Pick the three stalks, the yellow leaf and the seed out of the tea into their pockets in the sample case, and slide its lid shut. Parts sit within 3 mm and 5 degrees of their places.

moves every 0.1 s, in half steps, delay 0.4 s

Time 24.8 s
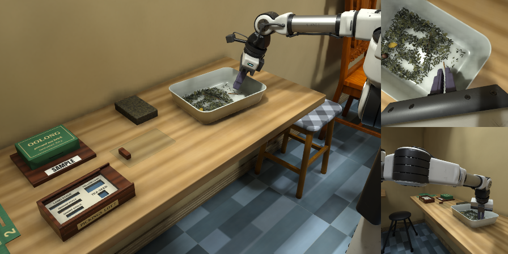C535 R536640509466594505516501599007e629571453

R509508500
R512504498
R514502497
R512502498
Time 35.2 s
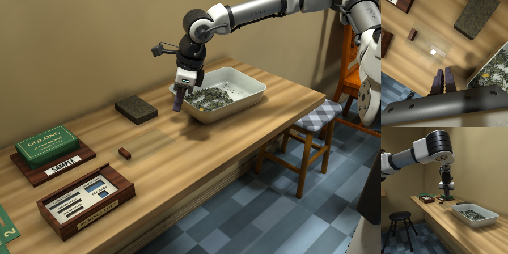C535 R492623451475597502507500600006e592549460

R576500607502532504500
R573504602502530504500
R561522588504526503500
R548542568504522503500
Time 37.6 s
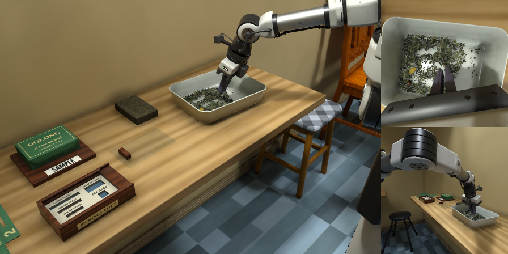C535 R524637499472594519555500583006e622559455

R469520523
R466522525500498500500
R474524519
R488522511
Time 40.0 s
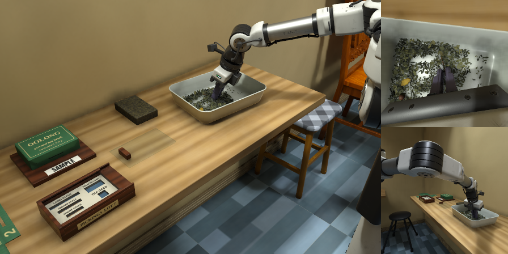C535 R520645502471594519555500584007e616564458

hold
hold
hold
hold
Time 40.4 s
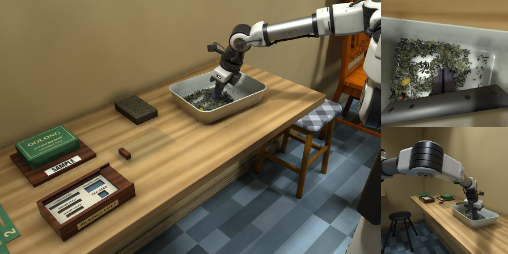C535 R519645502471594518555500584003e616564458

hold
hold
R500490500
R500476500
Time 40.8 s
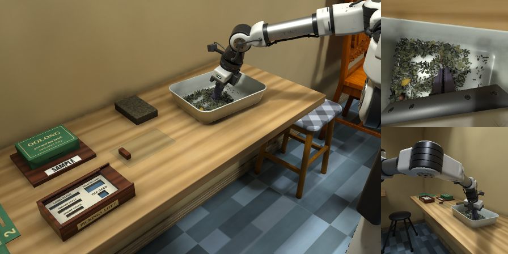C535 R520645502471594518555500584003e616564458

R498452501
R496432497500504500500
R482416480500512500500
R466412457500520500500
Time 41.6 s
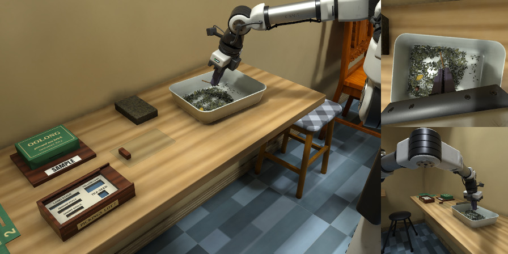C535 R517629500473594520559500580003e617556456

R420500398497542499500e405510517
R420502398497542499500
R421500399497542499500
R421500399497544499500
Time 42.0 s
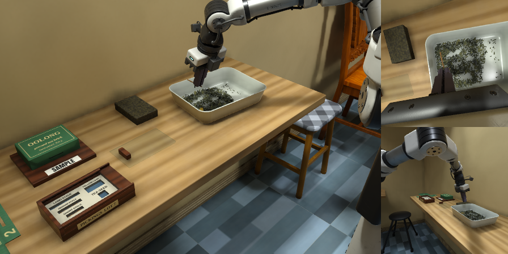C535 R503623481480595525579500562003e604545457

R421500399496544500500
R422500397496542500500
R422500397496542500500
R420500398497542499500
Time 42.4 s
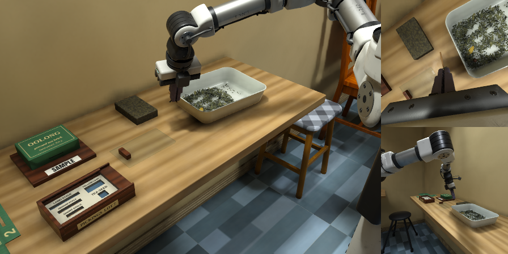C535 R486623459489595528594500535003e582546459

R420502398497542499500
R420500398496542502500
R422500397496542502500
R422500397496542502500
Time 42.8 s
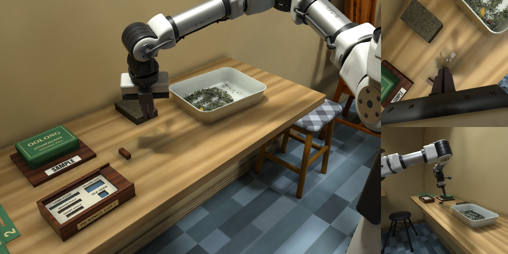C535 R470623437499596528600500504003e556546454

R421502395498542501500
R423500394498542501500e411516407
R425500395497540504500e420512402
R432500398497538504500e430520404
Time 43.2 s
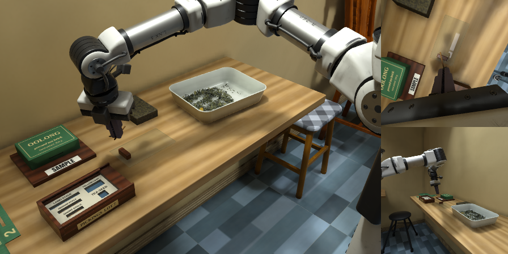C535 R453623415507597525596500474003e532549442

R441510411497534504500
R453522425499528503500
R470536453499520503500
R484544475499514503500
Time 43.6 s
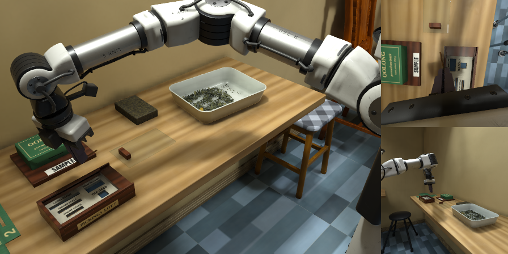C535 R437623393513597520584500446003e513553422

R494538494498510501500
R499526498
R498512501500502500500
R500504500
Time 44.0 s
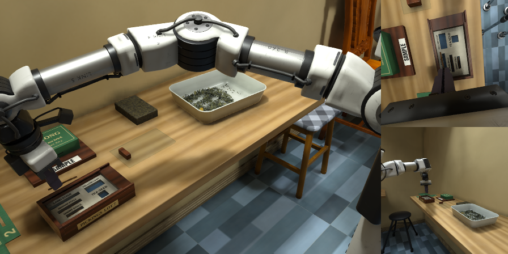C535 R429629379516597517572500431003e503560406

R500502500
hold
hold
hold
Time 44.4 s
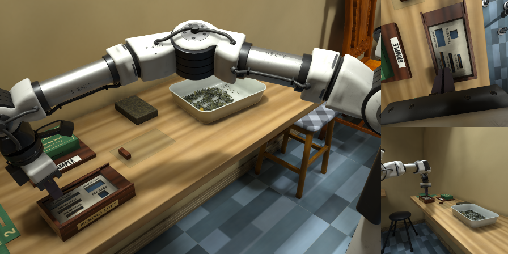C535 R429634379516597516570500428003e502563404

R499508498
R497516499
R497522499
R500522500
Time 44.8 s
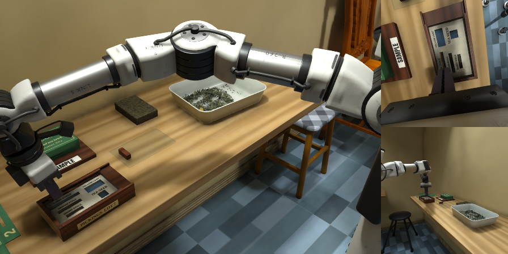C535 R429634379516597516570500428003e502564404

R500518500
R500512500
hold
hold
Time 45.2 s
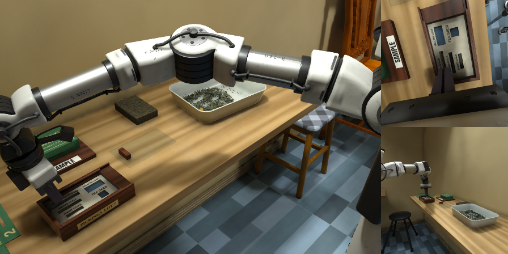C535 R428637379516597516570500428003e501565404

hold
R500500500500500500505
hold
hold
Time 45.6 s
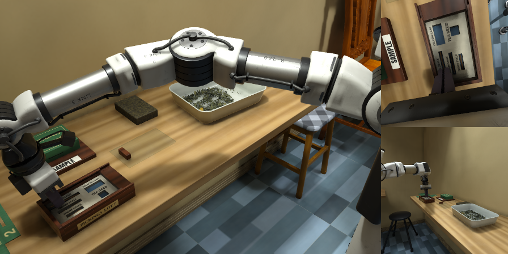C535 R428640379516597516570500428003e501567403

hold
hold
hold
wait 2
R500486500
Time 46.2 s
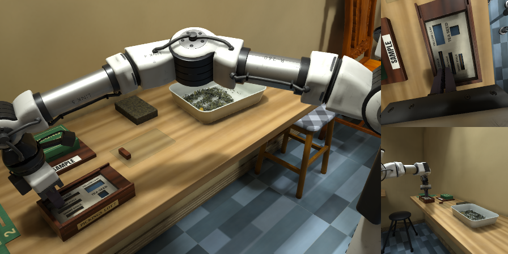C535 R428640379516597516570500428006e501567403

R501470502
R504446507499498503500
R510432519499496503500
R529438550496492502500
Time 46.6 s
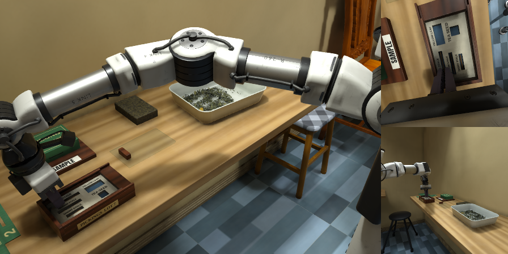C535 R428640379516597516570500428006e501567403

R549456578495488503500
R564478598495488503500
R572492600495488503500
R578500599495488503500
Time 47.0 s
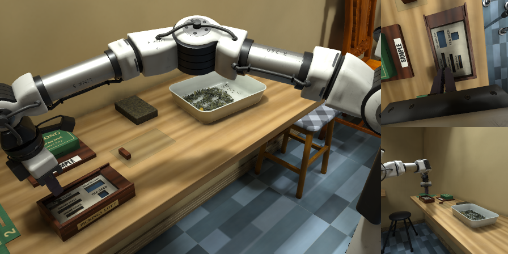C535 R429629380515598516571501429006e503561407

R582500594495488503500
R586500592496486502500
R588500591496486502500
R588500591495488503500
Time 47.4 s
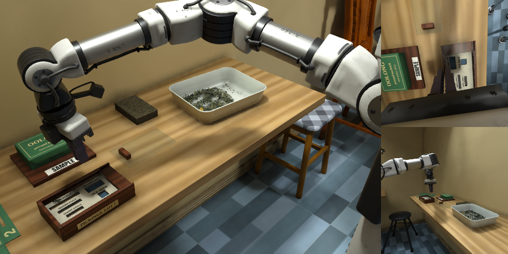C535 R441623399511599513577500436006e517553428

R586500592495488503500
R586500592495488503500
R587500590494488501500
R587500590494486501500
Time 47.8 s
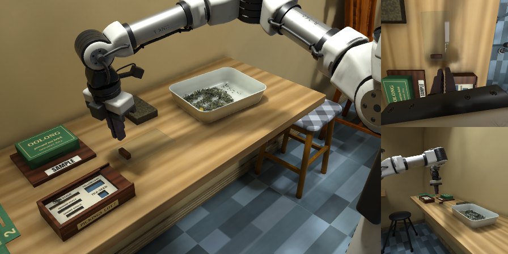C535 R459623419507599511583501444006e538549446

R588502591496486500500
R588502591496488502500e605514518
R585500591495488503500
R584502589495488503500
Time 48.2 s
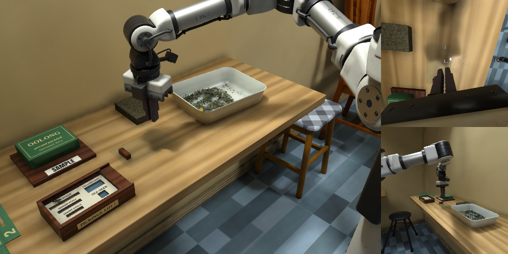C535 R477623438503600507587501451006e561548456

R580506582496488500500
R566522569496490500500
R551540552496492500500
R531550533498494501500
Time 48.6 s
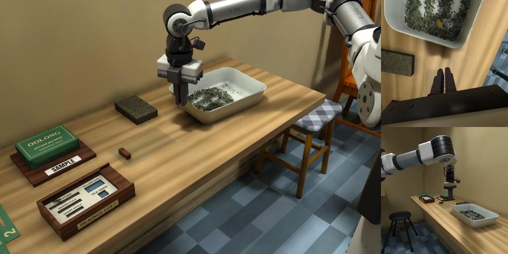C535 R495623458501600504592501460006e584550460

R516548517
R506536506
R501524502500500500500
R500512500
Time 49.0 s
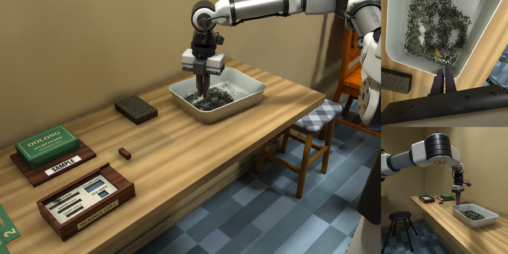C535 R509628473500600500594500467006e598554461

hold
hold
R500502500
hold
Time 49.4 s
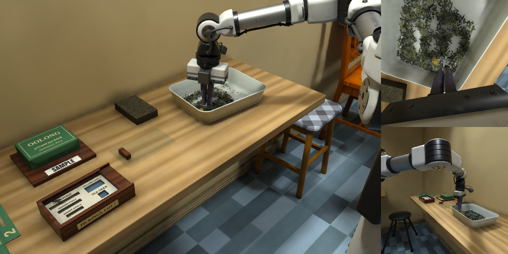C535 R511636475500600500595500469006e599558461

hold
hold
hold
hold
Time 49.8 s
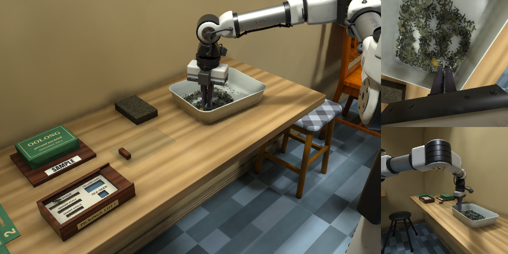C535 R512636475500600500595500469006e599559461

hold
hold
hold
hold
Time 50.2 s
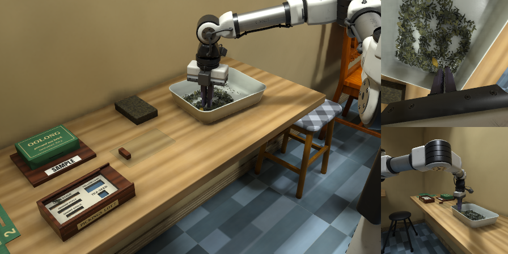C535 R512637475500600500595500469006e599559461

R498500501500500500511
R496502505500498500500
R493506508500496500500
R487514518500494500500
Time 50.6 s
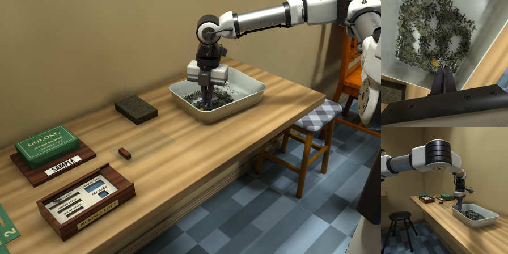C535 R512637475500600500595500469006e599559461

R482518526500492500500
R481524524500492500500
R486528516
R493524508500498500500
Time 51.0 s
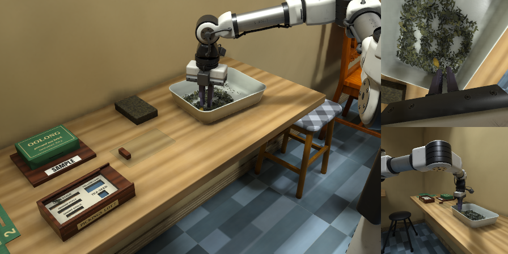C535 R511637476500600500595500470016e598559462

R497518504
R500514500
R500512500
hold
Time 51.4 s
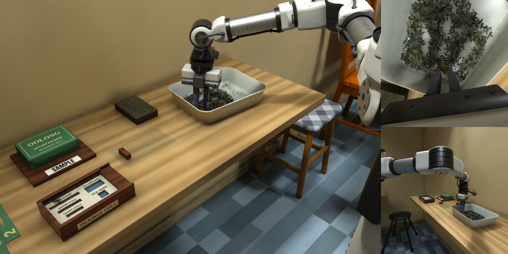C535 R507642480500600500597500475017e594563463

hold
hold
hold
hold
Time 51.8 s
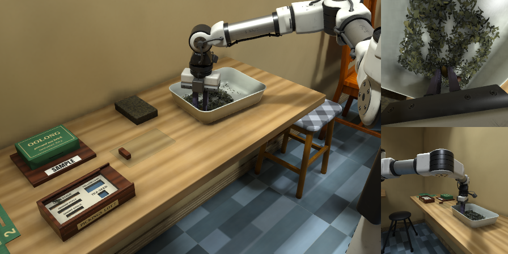C535 R507645481500600500597500475017e593565463

hold
R500492500
R500482500
R502468499500492500500
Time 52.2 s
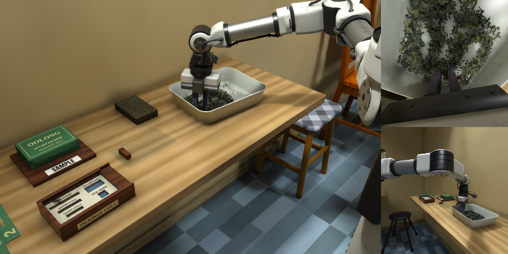C535 R507645481500600500597500475017e593565463

R500458496500484500500
R499464485500480500500
R498476476500482500500
R498490479500488500500
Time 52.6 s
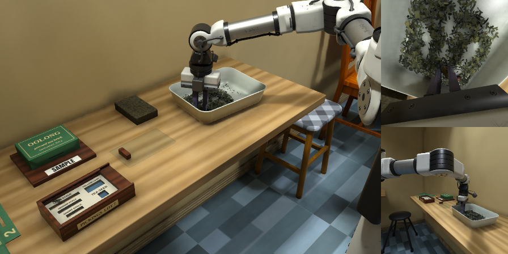C535 R507644481500600500597500475017e593564463

R498498488500492500500
R499502494
hold
R501500497
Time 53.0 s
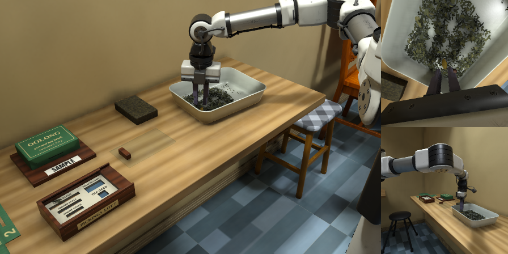C535 R507637478500600500599500487017e594560462

hold
R500500500
hold
hold
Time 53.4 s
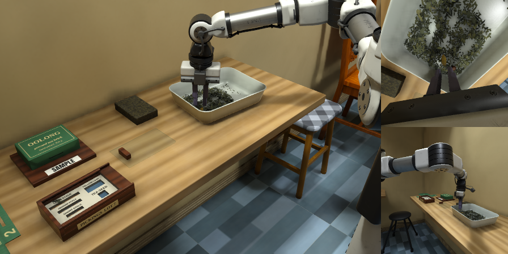C535 R507636476500600500600500491017e595560462

hold
hold
hold
hold
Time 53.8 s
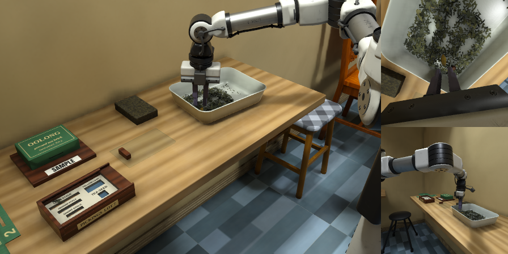C535 R507636476500600500600500491017e595560462

hold
hold
hold
R494498506500504500500
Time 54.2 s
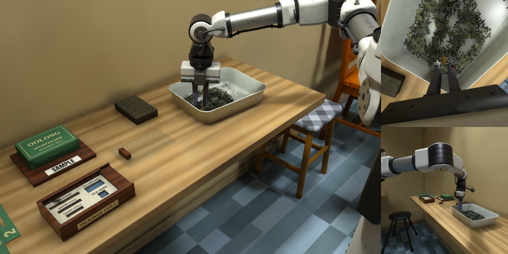C535 R507636476500600500600500491017e595560462

R489496513500508500500
R483498518500512500500
R480500522500514500500
R483502518500512500500
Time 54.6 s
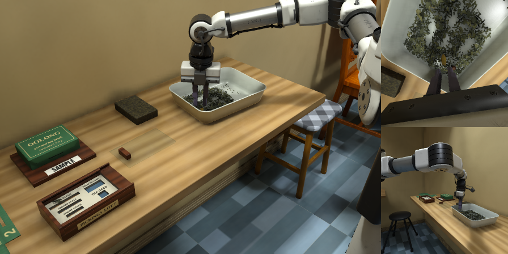C535 R507636476500600500600500491017e595560462

R490504510500506500500
R496502505
R497500504500502500500
R498500501
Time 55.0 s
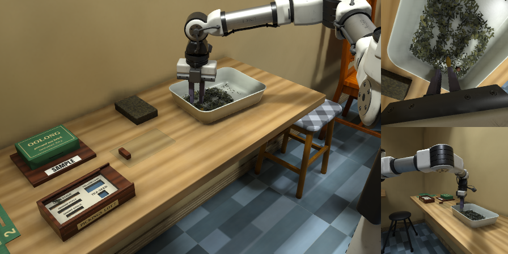C535 R503636479500600500598500483017e591560462

hold
hold
hold
hold
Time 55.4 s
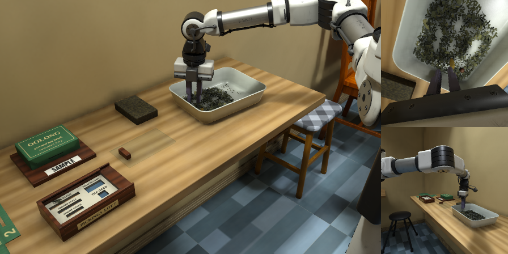C535 R502636481500600500598500480017e589561463

hold
hold
hold
hold
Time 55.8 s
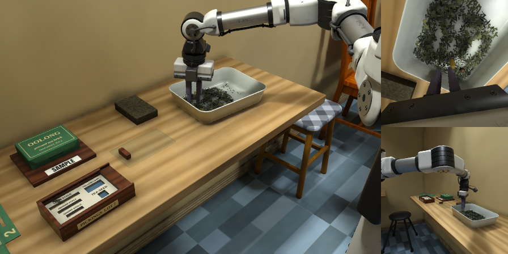C535 R502637481500600500598500479017e589561463

hold
R507498496
R513496491500498500500
R519498485500496500500
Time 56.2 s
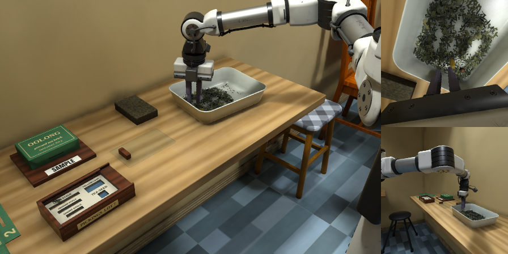C535 R502636481500600500598500479017e589561463

R522500481
R518502486500498500500
R510502493
R504502495
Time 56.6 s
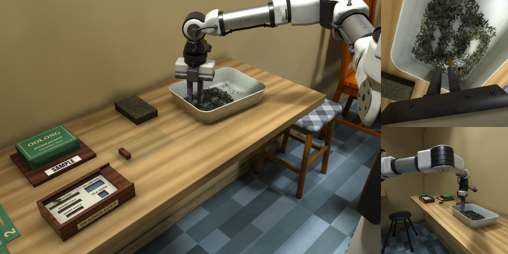C535 R503636480500600500598500480017e590560462

hold
hold
hold
hold
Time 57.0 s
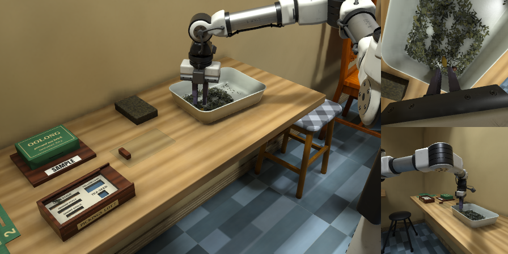C535 R507636477500600500598500482017e594560462

R500502500502498499500
hold
R500500500500500500500
hold
